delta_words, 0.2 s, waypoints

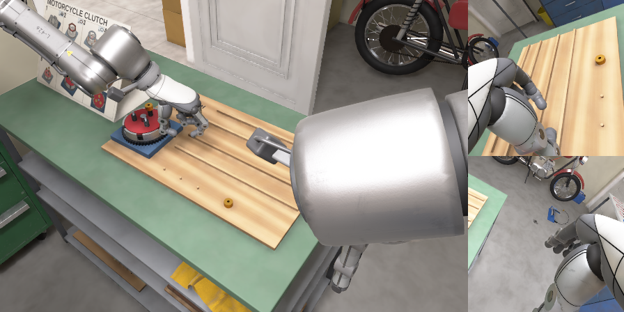R 144 355 219, 0 100 0, 76 0 65, 104, tips 9 -10 133, 25 112 135, 7 113 135, -11 113 131. L -125 559 627, -2 100 0, -100 -2 3, 16, tips 16 -28 122, 18 -74 123, 7 -47 80, -11 -44 71. Camera 659, -1 71 71, 100 2 0

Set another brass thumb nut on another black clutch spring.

R right 0 L right 36 down 10 near 44 ccw 11 close 1t500500500i500501500m500500500r500500499
